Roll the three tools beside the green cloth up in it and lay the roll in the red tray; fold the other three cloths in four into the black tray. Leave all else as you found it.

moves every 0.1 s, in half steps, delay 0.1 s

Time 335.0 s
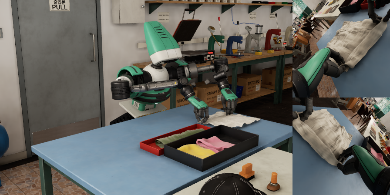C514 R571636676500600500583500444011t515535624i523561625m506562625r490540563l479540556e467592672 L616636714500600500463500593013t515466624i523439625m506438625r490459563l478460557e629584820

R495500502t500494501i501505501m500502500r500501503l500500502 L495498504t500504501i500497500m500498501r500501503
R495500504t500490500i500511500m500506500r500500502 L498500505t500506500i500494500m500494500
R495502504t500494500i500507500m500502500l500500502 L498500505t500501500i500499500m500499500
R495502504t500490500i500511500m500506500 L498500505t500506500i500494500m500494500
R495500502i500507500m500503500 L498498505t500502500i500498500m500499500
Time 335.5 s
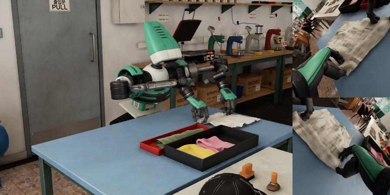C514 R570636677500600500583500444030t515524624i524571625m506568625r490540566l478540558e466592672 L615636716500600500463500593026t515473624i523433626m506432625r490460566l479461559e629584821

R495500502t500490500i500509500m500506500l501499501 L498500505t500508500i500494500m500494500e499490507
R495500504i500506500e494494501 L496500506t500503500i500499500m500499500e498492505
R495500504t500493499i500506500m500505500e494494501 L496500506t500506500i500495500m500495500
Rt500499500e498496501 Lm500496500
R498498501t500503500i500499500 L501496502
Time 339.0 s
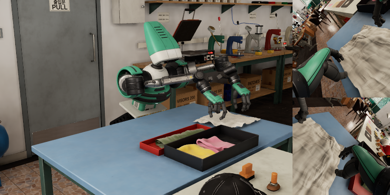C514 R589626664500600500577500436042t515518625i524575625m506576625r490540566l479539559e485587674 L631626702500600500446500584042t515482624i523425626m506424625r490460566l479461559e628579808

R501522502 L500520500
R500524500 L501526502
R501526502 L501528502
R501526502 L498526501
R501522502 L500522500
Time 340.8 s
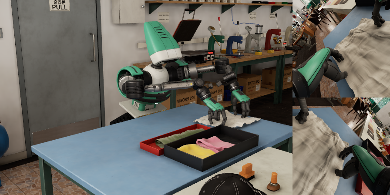C514 R590636664500600500577500436042t515518625i524575625m506575625r490540566l479539559e486591673 L631636702500600500447500585042t515482624i523425626m506424625r490460566l479461559e628583808

R500508500500500500500 L500508500
Rm500500501
hold
Rt501500500
hold
Lt501500500
hold
Rt501504500i500498500m500498500 Lt501497500i500502500m500501500
Rt501510498i500495499m500496499r500501498l500500498 Lt501491499i500505499m500504499r500500499l500499499
Rt501516497i499493499m500493498r500500497 Lt501485498i500507499m500506499r500500497l501500497
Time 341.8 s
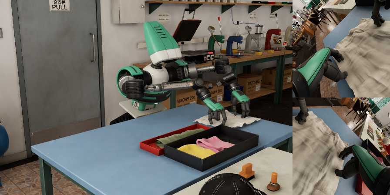C514 R590636664501600500577499436040t515519625i524574625m506574625r490540566l479539559e486591673 L631636702500600500447500585041t515481624i523426626m506425625r490460566l479461559e628583808

Rt501514497i499493499m500493498r500500497l501500497 Lt501484497i499507499m500507499
R500508500t501510498i499494499m500494499r500500497 Lt501487497i499506499m500506499r500500497l501499497
Rt500503500i500496500m500497500r500500497l501501498 L500504500t500495499r500500497l501499497
Rt500499501i500499500m500499501r500500497l500500498 L500504500t500501501i500502500m500502500
Rt499496502i501500501r500500497l500500498 L500506500t499505502m500500501r500500497l500500498
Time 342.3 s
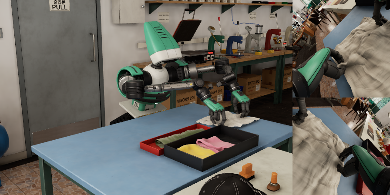C514 R590636664501600500577499436016t516534622i523566624m506566623r490540562l479540556e485592673 L631637702500600500446500584015t516464621i523434624m506434623r490460561l479460555e629583808

R498508501l500500498 Lt499505502i501500501m500499501r500499498l500499498
Rt500496501m500500501r500501499l500501499 Ll500499499
Rm500501501l500501500 Lt500504501i501499501m500499501r500499500l500499500
R500510500t500495501i500502501m500502501r500500503l500500502 L500508500t500506502i500497501m500498501r500500502l500500502
Rt499493501i500504501m500504501r500500504l501498503 Lt500508502i500496501m500497501r500499504l501501506
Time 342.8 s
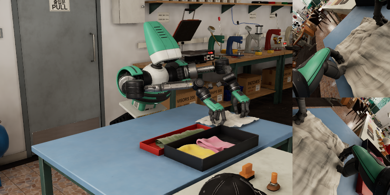C514 R590636664501600500577499436020t516531623i523566625m506566624r491541559l479540554e485592673 L631637702500600500446500584018t515467623i524435625m506433624r490459559l479459553e628583808

Rt499493501r500499504l500499505 Lt499508502i500495501r500499504l500501505
Rt500493501i501505501m500504501 Lt500509501m500497501r500500504l500501504
Rt500494501r499500502 Lt500509501i500497500
Ri501505500m500503501l500500501 Lt500509501
Rt500495501m500503501r500500502 L500508500t500508501i501498500r500501501
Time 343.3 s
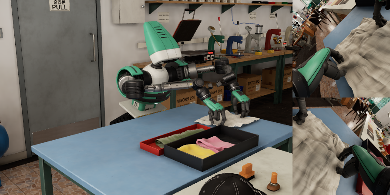C514 R590636664501600500577499436028t515525624i524568625m506569625r490540564l478539559e485592673 L631636702500600500447500584028t515474624i523430626m506431625r490459565l478461559e628583808

R500510500t500501500i500499500m500500501r500500501 Lt500499500i500502500m500501500
Rt501508499i499494500m500497500r500501499l501500499 Lt500492499i500505499m500503499r500500499l500500499
Rt501513497i499491498m500494498r500500497l501500497 Lt501485497i499508498m500506498r500500497l501500497
R499508498t501515496i499492498m500494498r500500497 Lt501484496i499507498m500506498
R499508498t501511497i499494498m500495498r500500497l501500497 L502506499t501488497i499505499m500505499r500500497
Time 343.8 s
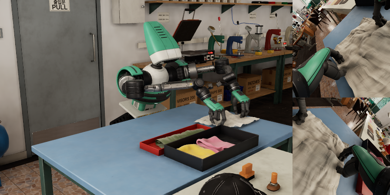C514 R590636664501600500577499436016t516534622i523564624m506565624r490540564l479539557e486592673 L630637702500600500447500585016t516466623i523436624m506435624r490460564l479461557e628583808

Ri500496500m500497500r500500497 Li500503500r500500497l501500498
R498506501t500501500l501500498 Lt500500501l501500498
R498508501t499498501i500499501m500500501r500500497l500500498 L499506503t500503502i500500501m500500501r500500497l500500498
Rt499496502l500500498 Lt499505502i500499501l500500498
Rt499495502i500501501m500501501r500501498l500501498 L500508500t499505502r499499498l500499498
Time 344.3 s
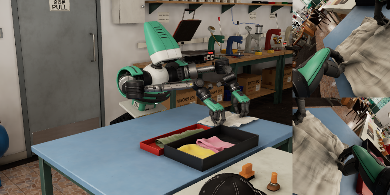C514 R590636664501600500577499436006t516539621i523560624m506561623r490540559l479539554e485592673 L631637702500600500446500584007t516460622i523439624m506438624r491460560l479461554e629583809

Rt499495502l500501499 Lm500500501l500499499
R498510501m500501501r499502500l500501500 Lt499504501i501499501r499499501l500499501
Rt500497501l500500501 Lt500505501m500499501l500500501
Rt500496501i501503501m500502501r500500502l501499502 Lt499506502i501498501m500498501r500500502l500500503
R500512500t500495501m500501501r500499508l500499506 Lr500500502l500500503
Rt500494502m500501502r500499507 L500508500t500505502r500501506l500500503
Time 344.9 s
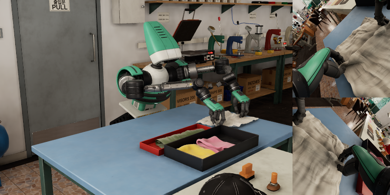C514 R590636664501600500577499436011t515535623i523561624m506562624r490541560l479540554e485592673 L631637702500600500446501584010t515464623i524439625m506438624r490459560l478460555e628583808

R500510500t500497501m500502501 Lt500502500i500500501m500500501l501501504
Rt500504500i500499500m500499500r500500501 Lt500496499i499503499m500503499r500500502l501501502
Rt501510497i499495499m500496498r500500497l501500498 Lt501490497i499506498m500506498r500500497l501500498
Rt501513496i499494498m500494498 Lr500500497
Rt501511496i499495498r500500497l501501497 Lt501492497i500504499m500504499r500500497
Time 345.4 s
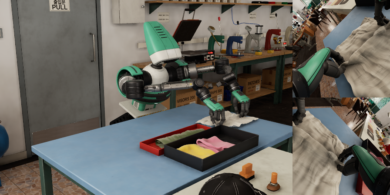C514 R590636664501600500577499436005t516539622i523559624m506559623r490540564l479539558e485592673 L631637702500600500447500584002t516459622i523443624m506442623r490460563l479460557e629583808

Rr500500497l501501498 Lt501493498i500504499m500503499r500500497l500500498
Rt501506498l501500498 Ll500500498
Rr500500497l500500498 Li499504499m500503499r500499497l500499498
Ri500496499m500497499l500500498 Lt500492497m500504499r500499497l500499498
Rt501506498r500501497l500500498 L500508500i499505499l500499498
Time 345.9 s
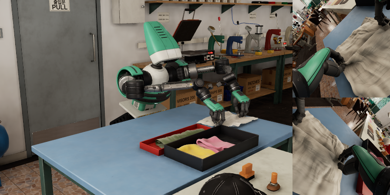C514 R590636664501600500577499436001t516542621i523558623m506558623r490540560l479540554e485592673 L631637702500600500446500584000t516458622i523443624m506443624r490460559l478459554e629583808

R498510501l500501498 Lr500499498l500499498
Rr500501498l500501498 Ll500499498
Rr500501498 Lm499504498r500499499
Rl500501499 Lt501491497r500499499
Rr500501499 Lr500499499
Rr499501499 Lr500498499
Rr499502499
R500510500
hold
L500506500
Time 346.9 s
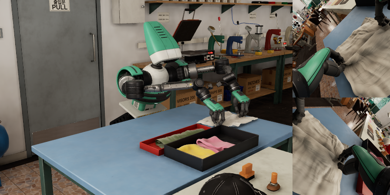C514 R590636664501600500577499436001t516542621i523557623m506558623r490543556l478542551e485592673 L631637702500600500446500584000t516458622i523443624m506443624r490457556l478458551e629583808

R498506501 L500504500
R498502501 L500500500
R498496501 L500494500
R498490501i499496499 L500486500
R498482501t500507498 L500480500i499506498
R498476501 L501478502m500504499
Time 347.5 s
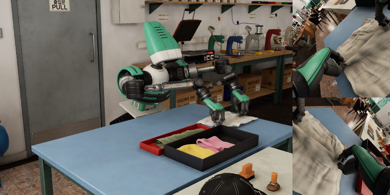C514 R589635664500600500577500436001t516542622i523557624m507558623r490543556l478542551e485591673 L631634702500600500446500584000t516458622i523443625m506444623r490457556l478458551e628583809

R500474500m499496499 L501476502
R500474500501500502500i499495499 L500474500
R499472498 L500470500
R497470499t501508497 L500468500500502500500m500504498
R497466499i500494498m500496498 L502466499
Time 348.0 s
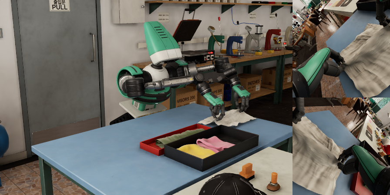C514 R589627664499600500577501436001t516542622i523557625m506557624r490543556l478542551e486589673 L631627702500600500447500585000t516458622i523443625m506444624r490457556l478458551e628581809

R500464500 L501464497
R499464498 L501462497e496484495
R501464497e506480504 L501462497500502500500e496482495
R501464497500502500500 L503464497e496484495
R501464497 L505464496
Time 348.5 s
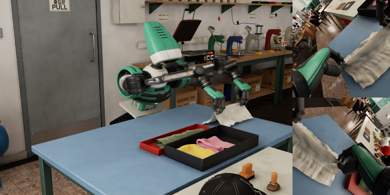C514 R589618664500600500577501436000t516542622i524557624m506557624r490543556l478542551e487584674 L631618702500600500448500585000t516458622i523443625m506444624r490457556l478458551e627577808

R500466496 L504466494500502500500
R502466495500502500500 L505466491
R502470495 L505470491
R503472492 L507472490
R505474487498500501500 L508474488499500498500
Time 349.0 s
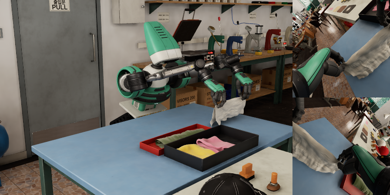C514 R590610662499600500576501435000t516542622i524557624m506557624r490543556l478542551e489581675 L633610699500600500449500586000t516458622i523443625m506444624r490457556l478458551e626575805

R509474481497500499500 L510474483
R512476477497500497500 L514476476497500497500
R513476475497500497500 L514478472
R514478472497500497500 L516480471497500497500
R515482469497500497500 L516484471497500497500
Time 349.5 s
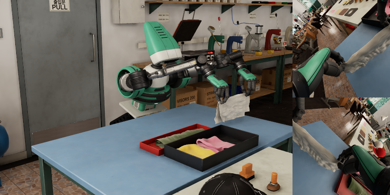C514 R593604656501600498576498435000t516542622i524557624m506557624r490543556l478542551e492580676 L636604693502600498449502586000t516458622i523443625m506444624r490457556l478458551e624573799

R516488471497500497500e511492506 L516488471497500497500e491492475
R516492471496500495500 L516492471497500497500e489490474
R514494472 L516494471497500497500e491498474
R514498472497500497500 L516496471497500497500e491504475
R515500474497500497500 L517498473497500497500
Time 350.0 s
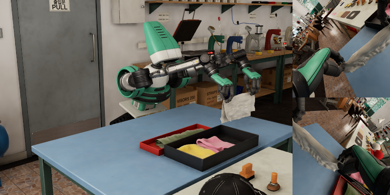C514 R597602648503600495576494435000t516542622i524557624m506557624r490543556l478542551e496579678 L641602686504600496449505586000t516458622i523443625m506444624r490457556l478458551e621573792

R516498476497500497500 L515498474497500497500
R514498478 L514498476497498497500
R511498480497500499500 L513500479
R512500482497500497500 L512500482497500497500
R510498483 L510500483
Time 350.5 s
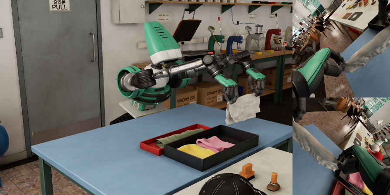C514 R601602642505600493576492435000t516542622i524557624m506557624r490543556l478542551e500579679 L644602680506600494449508585000t516458622i523443625m506444624r490457556l478458551e619573787

R507498486 L509498485
R507498490 L506498489499500498500
R505500491499500498500 L505498491
R504500494
hold
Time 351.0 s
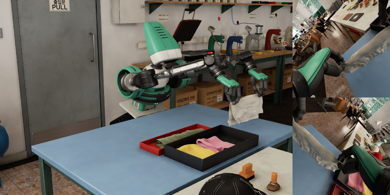C514 R602602639506600492576490435000t516542622i524557624m506557624r490543556l478542551e502580680 L646601677507600493449510585000t516458622i523443625m506444624r490457556l478458551e618574783

L500500500
hold
hold
hold
hold
